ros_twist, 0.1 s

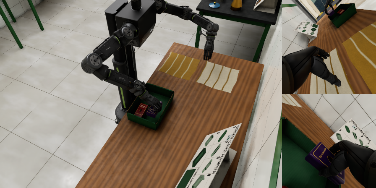R 366 -406 906, 15 0 -99, 99 3 15, 54, tips 13 3 105, 17 70 105, 3 70 105, -11 70 102, -23 71 92. L 507 183 929, 0 0 -100, -18 98 0, 77, tips 13 6 105, 18 -84 106, 4 -84 106, -11 -85 102, -23 -84 88. Base. Camera 770 -1213 2075, -35 56 -75, 89 46 -7

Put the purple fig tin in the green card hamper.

right_twist: {linear: {x: -0.004, y: 0.003, z: -0.130}, angular: {x: 0.00, y: 0.00, z: 0.00}}
right_gripper: {position: 0.040}
right_thumb: {thumb_x: 0.000, thumb_y: 0.000, thumb_z: 0.000}
right_index: {index_x: 0.000, index_y: 0.000, index_z: 0.000}
right_middle: {middle_x: 0.000, middle_y: 0.000, middle_z: 0.000}
right_ring: {ring_x: 0.000, ring_y: 0.000, ring_z: 0.000}
right_little: {little_x: 0.000, little_y: 0.000, little_z: 0.000}
left_twist: {linear: {x: 0.000, y: 0.000, z: 0.000}, angular: {x: 0.00, y: 0.00, z: 0.00}}
left_gripper: {position: 0.078}
left_thumb: {thumb_x: 0.000, thumb_y: 0.000, thumb_z: 0.000}
left_index: {index_x: 0.000, index_y: 0.000, index_z: 0.000}
left_middle: {middle_x: 0.000, middle_y: 0.000, middle_z: 0.000}
left_ring: {ring_x: 0.000, ring_y: 0.000, ring_z: 0.000}
left_little: {little_x: 0.000, little_y: 0.000, little_z: 0.000}
cmd_vel: {linear: {x: 0.000, y: 0.000}, angular: {z: 0.00}}
